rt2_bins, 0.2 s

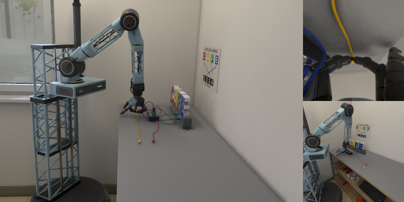R 357 368 30, -28 48 -83, -92 -38 10, 5, tips 0 -18 159, 30 108 170, 0 10 161, -30 97 175. Base. Camera 1334 -1477 630, -41 88 -24, 90 43 4

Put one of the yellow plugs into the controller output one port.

0 125 135 143 124 116 132 255 128 122 131 128 126 130 128 136 135 128 125 130 128 128 128
